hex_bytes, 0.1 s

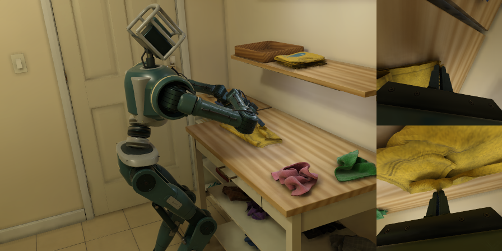R 302 678 1840, 64 77 10, -17 2 99, 3. L 235 711 2078, 58 79 22, 74 -62 26, 4. Base. Camera 1524, -3 33 94, 100 9 0

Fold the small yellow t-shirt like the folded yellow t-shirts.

85A7F980583A7F383DFFF8007DF8067B18027FFF89800800800
